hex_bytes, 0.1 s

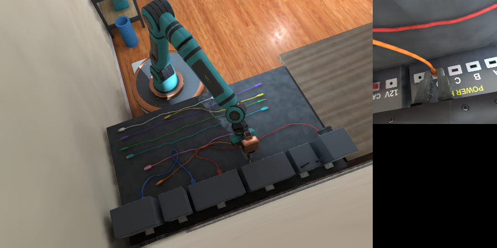R 178 1080 275, 25 64 -72, 95 0 32, 10. Camera 1133, -10 92 38, 99 11 0

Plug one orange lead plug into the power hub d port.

8078088158137E57EAFFF
